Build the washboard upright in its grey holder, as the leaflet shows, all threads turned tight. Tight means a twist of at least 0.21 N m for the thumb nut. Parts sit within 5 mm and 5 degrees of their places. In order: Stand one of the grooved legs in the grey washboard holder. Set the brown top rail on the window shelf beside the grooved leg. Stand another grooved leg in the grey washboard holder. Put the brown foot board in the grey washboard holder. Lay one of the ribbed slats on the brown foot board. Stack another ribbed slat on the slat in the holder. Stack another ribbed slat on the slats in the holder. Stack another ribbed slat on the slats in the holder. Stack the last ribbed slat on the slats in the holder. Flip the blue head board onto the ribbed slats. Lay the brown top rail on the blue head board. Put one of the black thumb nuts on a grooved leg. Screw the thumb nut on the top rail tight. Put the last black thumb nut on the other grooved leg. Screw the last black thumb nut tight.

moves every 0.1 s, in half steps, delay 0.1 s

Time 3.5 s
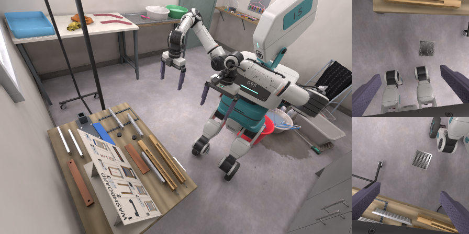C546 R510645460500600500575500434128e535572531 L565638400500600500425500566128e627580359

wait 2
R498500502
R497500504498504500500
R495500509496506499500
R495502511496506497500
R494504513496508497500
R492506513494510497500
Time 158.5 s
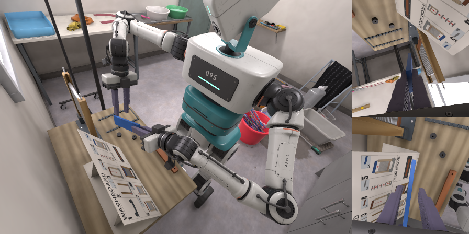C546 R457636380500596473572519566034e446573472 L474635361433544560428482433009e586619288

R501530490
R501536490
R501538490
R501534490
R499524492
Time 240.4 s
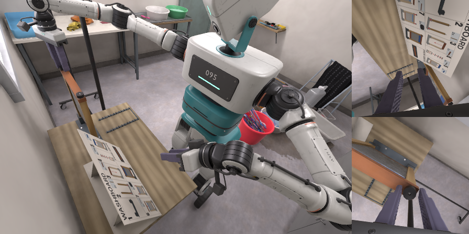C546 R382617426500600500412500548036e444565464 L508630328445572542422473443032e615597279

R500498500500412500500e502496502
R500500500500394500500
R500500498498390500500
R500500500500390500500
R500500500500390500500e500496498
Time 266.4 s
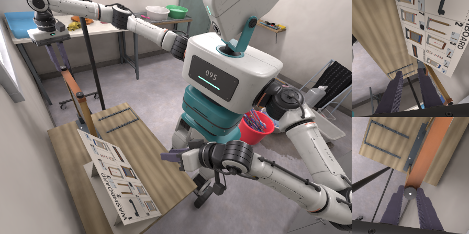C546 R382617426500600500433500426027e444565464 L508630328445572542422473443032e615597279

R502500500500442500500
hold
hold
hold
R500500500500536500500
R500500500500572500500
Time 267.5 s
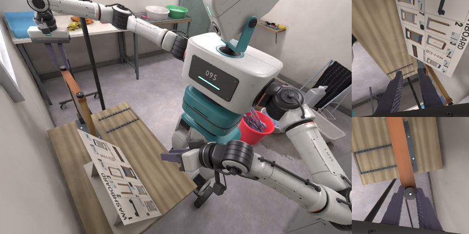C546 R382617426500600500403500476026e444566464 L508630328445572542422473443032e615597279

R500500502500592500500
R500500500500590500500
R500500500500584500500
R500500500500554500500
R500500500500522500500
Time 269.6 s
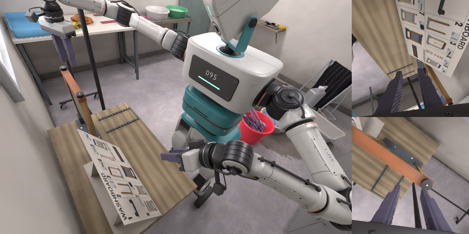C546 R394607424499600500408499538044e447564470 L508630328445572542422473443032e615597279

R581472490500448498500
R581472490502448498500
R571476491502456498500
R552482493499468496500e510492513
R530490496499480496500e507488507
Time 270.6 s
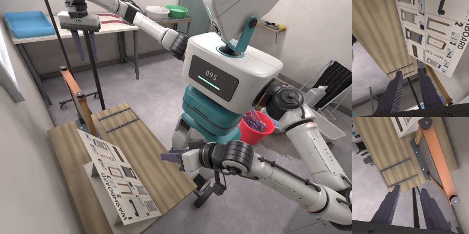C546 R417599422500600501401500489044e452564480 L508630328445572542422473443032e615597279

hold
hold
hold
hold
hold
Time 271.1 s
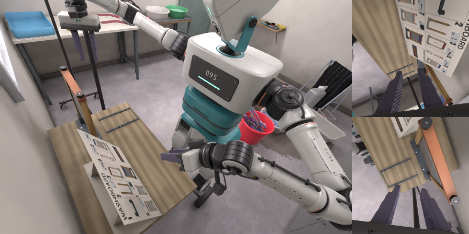C546 R417599422500600501401500489044e452564479 L508630328445572542422473443032e615597279

hold
hold
hold
hold
hold
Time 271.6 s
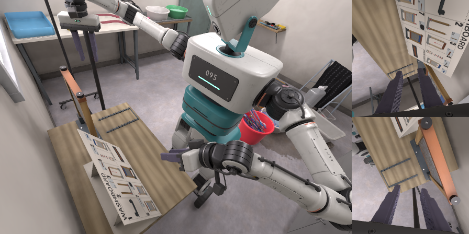C546 R417599422500600501401500489044e452564479 L508630328445572542422473443032e615597279

done
